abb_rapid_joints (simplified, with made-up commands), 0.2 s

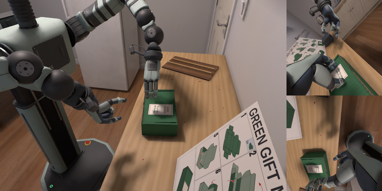R joints 120 56 72 118 50 -16 111, 493 -117 1030, 54 79 -29, -27 -16 -95, 40, tips 13 3 104, 13 75 105, 5 36 62, -8 34 55. L joints 125 27 53 95 26 -27 -76, 521 44 998, -1 -1 -100, -33 94 0, 39, tips 12 -14 104, 17 -65 106, 3 -65 106, -11 -66 102. Torso joints 704. Base. Camera 741 -467 1399, -35 72 -60, 91 41 -4
T_ROB_R: MoveAbsJ [120.5,55.5,72.1,118.4,50.1,-16.3,111.2], v10, fine, tool0;
T_ROB_R: g_MoveTo 40.2;
T_ROB_R: Set_thumb [12.8,3.1,104.4];
T_ROB_R: Set_index [13.0,75.5,105.3];
T_ROB_R: Set_middle [5.3,36.5,62.1];
T_ROB_R: Set_ring [-8.0,34.0,55.1];
T_ROB_L: MoveAbsJ [125.4,27.4,53.0,95.3,25.7,-27.4,-76.3], v10, fine, tool0;
T_ROB_L: g_MoveTo 38.6;
T_ROB_L: Set_thumb [12.3,-13.9,104.5];
T_ROB_L: Set_index [17.5,-65.1,105.6];
T_ROB_L: Set_middle [3.5,-65.1,105.7];
T_ROB_L: Set_ring [-10.5,-65.8,102.3];
Set_torso [703.9];
Set_base [0.0,0.0,0.0];

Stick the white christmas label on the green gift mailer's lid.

T_ROB_R: MoveAbsJ [120.4,55.5,72.1,118.4,50.1,-16.3,111.1], v10, fine, tool0;
T_ROB_R: Set_thumb [13.0,2.5,104.4];
T_ROB_R: Set_index [13.0,75.7,105.3];
T_ROB_R: Set_middle [5.3,36.8,61.7];
T_ROB_R: Set_ring [-8.0,34.0,55.2];
T_ROB_L: MoveAbsJ [131.6,34.4,52.1,104.6,28.4,-25.2,-77.5], v300, fine, tool0;
T_ROB_L: g_MoveTo 57.7;
T_ROB_L: Set_thumb [12.3,-2.9,104.5];
T_ROB_L: Set_index [17.5,-75.1,105.6];
T_ROB_L: Set_middle [3.5,-76.1,105.7];
T_ROB_L: Set_ring [-10.5,-75.8,102.3];
Set_base [0.0,-0.2,0.0];
